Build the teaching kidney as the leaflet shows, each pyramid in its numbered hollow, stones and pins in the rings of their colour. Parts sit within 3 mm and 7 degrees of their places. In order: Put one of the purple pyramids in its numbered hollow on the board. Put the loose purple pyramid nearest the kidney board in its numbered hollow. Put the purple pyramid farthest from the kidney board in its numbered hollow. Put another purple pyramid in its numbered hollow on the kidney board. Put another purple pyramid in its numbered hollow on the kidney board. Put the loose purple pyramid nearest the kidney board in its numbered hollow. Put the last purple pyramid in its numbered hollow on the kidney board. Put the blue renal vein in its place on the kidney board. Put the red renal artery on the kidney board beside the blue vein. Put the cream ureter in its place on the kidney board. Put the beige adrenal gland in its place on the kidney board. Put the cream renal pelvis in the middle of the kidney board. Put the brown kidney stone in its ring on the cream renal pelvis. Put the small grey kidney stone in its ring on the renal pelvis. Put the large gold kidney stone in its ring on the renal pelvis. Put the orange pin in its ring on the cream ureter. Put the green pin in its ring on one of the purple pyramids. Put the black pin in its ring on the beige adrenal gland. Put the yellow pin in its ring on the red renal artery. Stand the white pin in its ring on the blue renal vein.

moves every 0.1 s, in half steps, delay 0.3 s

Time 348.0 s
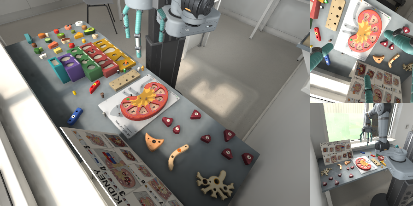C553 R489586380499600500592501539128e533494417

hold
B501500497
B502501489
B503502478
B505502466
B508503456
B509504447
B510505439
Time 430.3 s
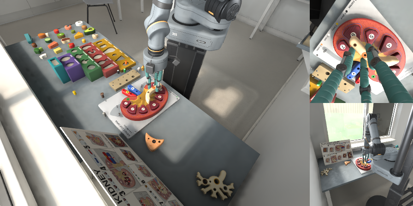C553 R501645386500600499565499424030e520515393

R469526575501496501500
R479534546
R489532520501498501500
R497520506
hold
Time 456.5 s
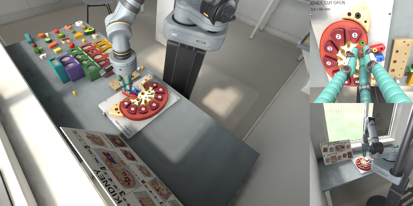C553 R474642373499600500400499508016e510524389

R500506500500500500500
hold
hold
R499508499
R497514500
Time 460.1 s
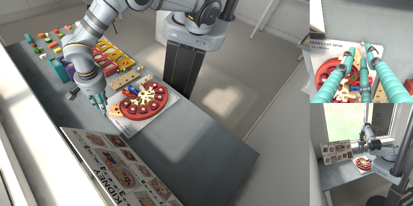C553 R444649353501600501400501493029e487541376

hold
hold
R501510501
R500522503
R497530503
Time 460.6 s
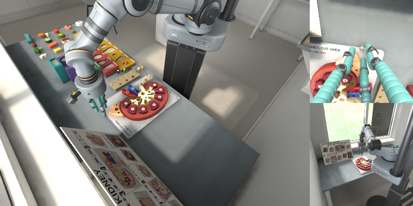C553 R443653353500600500400500492029e485544375

R497530503e497524500
R500526500e503526500
R500522500e499520499
hold
R500504500
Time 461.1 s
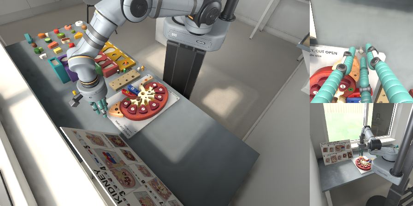C553 R443659353500600500400500492029e484548375

hold
R500500500500500500478
R500500500
hold
hold
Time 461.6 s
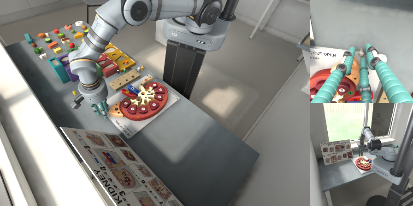C553 R443661353500600500400500493029e484551375

hold
hold
R500498500
R500482500
R501462501
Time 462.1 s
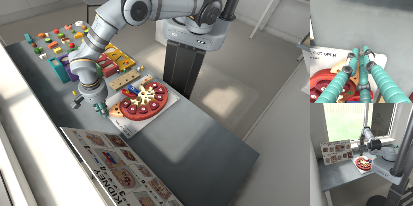C553 R443661353500600500400500492013e484551375

R507432504
R517412508
R545424525
R575454543
R594478552501498499500
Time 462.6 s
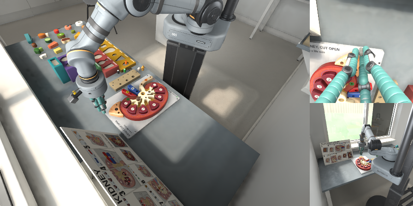C553 R444651354499600500400499492013e486545376

R601492556
R603500557501498499500
R600502557
R601502559503498497500
R600502557
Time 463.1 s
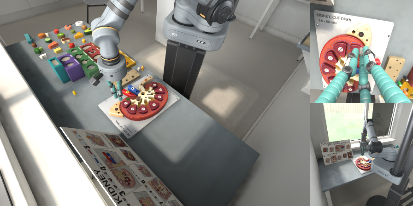C553 R465642366499600499400499491013e502528384

R597502554501498499500e555476535
R588506549501498499500e548482531
R559516533e528496517
R526524513
R506518503
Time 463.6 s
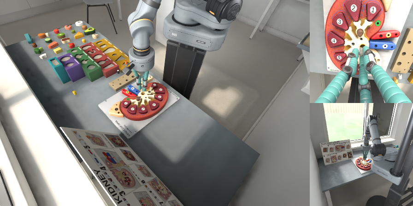C553 R491642380499600499401499490013e519519394

hold
hold
hold
R500510500
R499518501
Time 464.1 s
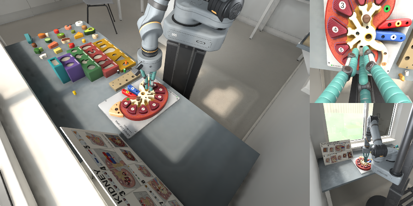C553 R497646384500600500401500489013e521519396

R499522501
R500520500
R500520500
R499518499
hold
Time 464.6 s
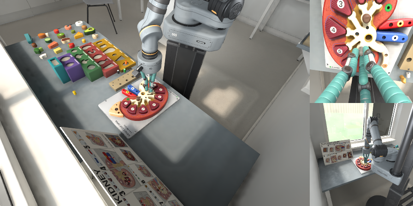C553 R497649384500600500401500489013e520522396

hold
hold
R500500500500500500510
R500500500500500500508
hold
hold
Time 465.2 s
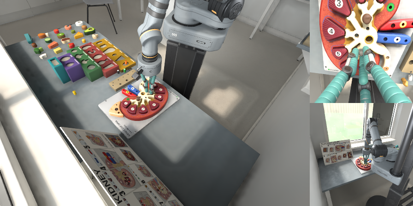C553 R497652384500600500401500489013e518524395

hold
R500492500
R500480500
R500464500
R501456501
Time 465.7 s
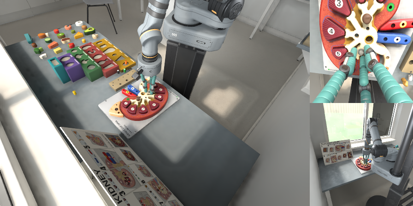C553 R497652384500600500401500489021e518524395

R501462501
R500474500
hold
hold
R500500500
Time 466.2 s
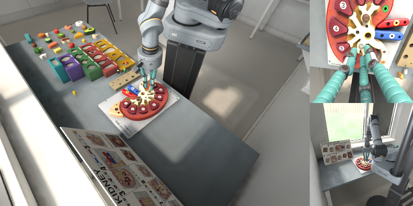C553 R497643384500600500401500489021e522518397

hold
hold
B498495503
B494486509
R499500501 B490475516
B486465522
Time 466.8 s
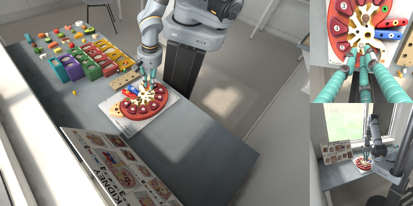C553 R497642384500600500401500489021e523517397

B482456527
B478449532
B475445536
B472443538
B468441539
